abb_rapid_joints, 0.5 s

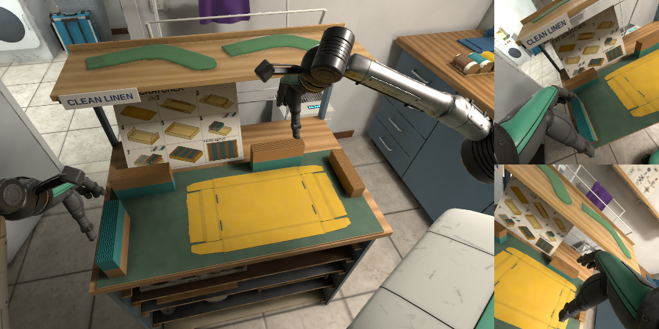R joints 119 19 -81 81 -103 93 -119, 540 1 1246, 0 0 -100, 100 0 0, 96, tips 15 -12 123, 21 106 124, 4 106 125, -13 107 122, -28 104 102. L joints 23 70 19 102 80 -96 16, 441 446 1130, -7 -22 -97, -100 -5 8, 96, tips 15 12 123, 21 -106 124, 4 -106 125, -13 -107 122, -28 -104 102. Torso joints 280. Base. Camera 59 193 1643, 66 -13 -74, -19 -98 1
T_ROB_R: MoveAbsJ [119.4,18.7,-81.1,81.0,-102.6,92.8,-119.0], vmax, fine, tool0;
T_ROB_R: g_MoveTo 96.0;
T_ROB_R: Set_thumb [14.9,-12.0,123.1];
T_ROB_R: Set_index [21.1,105.6,124.2];
T_ROB_R: Set_middle [3.9,106.3,125.3];
T_ROB_R: Set_ring [-12.5,106.7,121.6];
T_ROB_R: Set_little [-28.1,104.4,102.2];
T_ROB_L: MoveAbsJ [23.4,69.6,18.9,101.9,79.8,-96.0,15.8], vmax, fine, tool0;
T_ROB_L: g_MoveTo 96.0;
T_ROB_L: Set_thumb [15.0,12.0,123.1];
T_ROB_L: Set_index [21.1,-105.7,124.2];
T_ROB_L: Set_middle [4.0,-106.2,125.3];
T_ROB_L: Set_ring [-12.6,-106.9,121.5];
T_ROB_L: Set_little [-28.2,-104.4,102.2];
Set_torso [280.0];
Set_base [0.0,0.0,0.0];

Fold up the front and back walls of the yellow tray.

T_ROB_R: MoveAbsJ [119.6,18.7,-81.0,81.0,-102.5,92.9,-119.0], vmax, fine, tool0;
T_ROB_L: MoveAbsJ [42.3,63.0,-11.7,97.9,74.0,-87.4,21.2], vmax, fine, tool0;
Set_torso [278.9];
Set_base [0.1,0.1,0.0];
